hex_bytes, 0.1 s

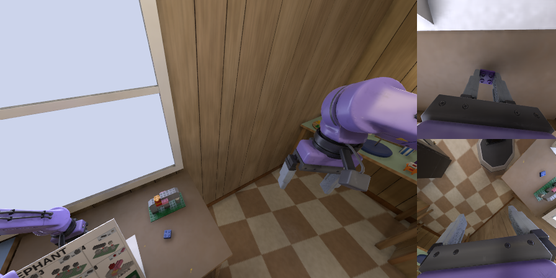R 242 305 207, 0 100 0, -99 0 13, 94. L -567 751 217, 0 100 1, -91 0 -41, 31. Base. Camera 794, 0 61 79, 100 0 0

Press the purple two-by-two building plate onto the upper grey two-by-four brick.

8008008008008008000007BC6F67A07FF80AA02CB4800800800
